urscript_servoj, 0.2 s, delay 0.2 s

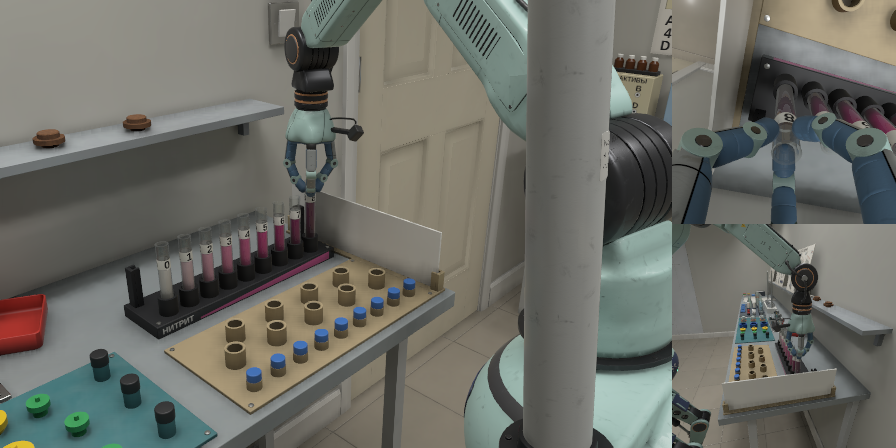R joints 16 39 80 3 53 -94, 553 -157 146, 1 1 -100, 24 97 1, 13, tips 0 -13 146, 14 8 146, -13 7 146. Torso joints 282. Base. Camera -225 615 546, 62 -67 -40, -73 -68 1
servoj([0.2755, 0.6824, 1.4015, 0.0575, 0.9296, -1.6338])
rq_move(231)
set_thumb([0.000, -0.013, 0.146])
set_index([0.014, 0.008, 0.146])
set_middle([-0.013, 0.007, 0.146])
set_torso([0.282])
set_base([0.000, 0.000, 0.0000])

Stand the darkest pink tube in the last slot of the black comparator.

servoj([0.2743, 0.7135, 1.4127, 0.0596, 0.8869, -1.6417])
rq_move(255)
set_thumb([0.000, 0.005, 0.135])
set_index([-0.009, -0.005, 0.131])
set_middle([0.011, -0.007, 0.130])
set_base([0.000, 0.000, 0.0001])
